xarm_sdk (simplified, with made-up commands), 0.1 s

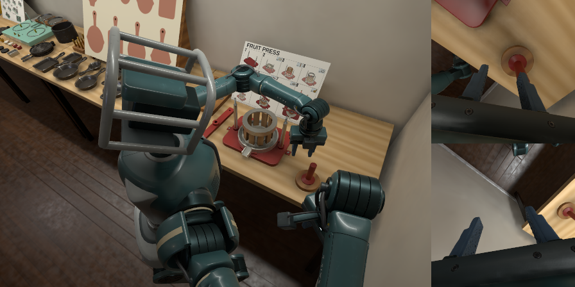R 288 -299 357, 1 1 -100, 0 100 1, 69. L 477 38 160, 0 1 -100, 91 -41 -1, 46. Base. Camera 78 -414 896, 12 63 -77, 96 -28 -8
right.set_servo_cartesian([287.6, -299.1, 356.6, 179.5, 0.4, -179.8])
right.set_gripper_position(530)
left.set_servo_cartesian([477.4, 37.8, 160.0, -179.6, -0.5, 65.8])
left.set_gripper_position(357)
base.move(0.0, 0.0, 0.0)

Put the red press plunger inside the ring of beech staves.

right.set_servo_cartesian([287.7, -299.0, 356.5, 179.4, 0.4, -179.8])
left.set_servo_cartesian([501.2, 12.6, 151.5, -180.1, -0.7, 64.4])
base.move(0.0, 0.2, 0.0)
